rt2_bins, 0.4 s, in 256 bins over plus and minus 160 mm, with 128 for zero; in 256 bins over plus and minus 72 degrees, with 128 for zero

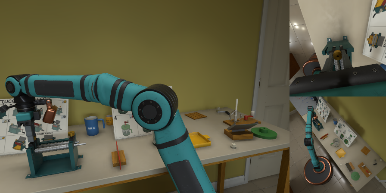R 664 499 153, 0 0 -100, 98 -19 0, 25. Base. Camera -170 430 472, 84 -49 -23, -51 -86 -3

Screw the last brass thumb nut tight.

0 127 128 128 128 128 107 255 128 128 128
